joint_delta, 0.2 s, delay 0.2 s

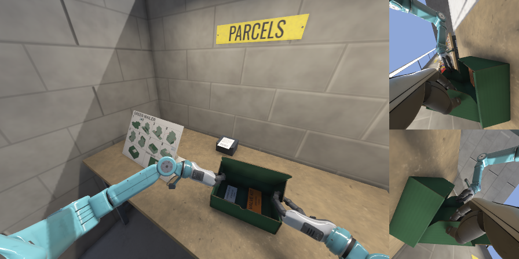R joints 24 36 -26 107 96 -30 -135, 559 -117 132, 93 33 -18, -32 95 8, 0, tips 18 40 122, 24 52 124, 5 53 125. L joints 36 39 -32 105 88 -40 -102, 560 111 131, 79 -35 -50, 30 94 -18, 0, tips 14 -41 122, 19 -53 124, 4 -54 124. Torso joints 258. Base. Head 25 28. Camera 170 38 560, 80 37 -48, 42 -91 0

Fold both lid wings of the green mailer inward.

R493495505496511495467500t502521490i495482491m500494497 L502498499497501498501501t503489496i501510495m501504498 B500500500 E500500
